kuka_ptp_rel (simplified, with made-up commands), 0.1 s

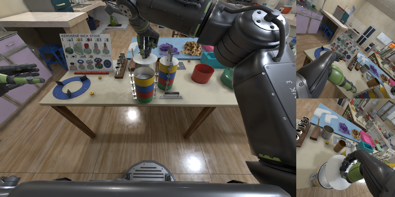R joints 114 1 -92 64 75 -98 86, 571 21 319, 0 0 -100, 90 -45 0, 16, tips 16 29 124, 23 61 124, 7 59 125, -10 42 56, -22 42 51. L joints 1 46 58 139 72 -85 88, 371 379 347, 69 -65 -31, -68 -74 4, 96, tips 15 12 123, 21 -106 124, 4 -106 125, -13 -107 122, -28 -104 102. Torso joints 337. Base. Camera 99 4 542, 65 1 -76, 1 -100 0

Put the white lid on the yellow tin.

R: PTP_REL {A1 -1.12, A2 0.24, A3 -0.19, A4 1.19, A5 -0.54, A6 0.66, A7 0.74}
R: GRIP(1.5)
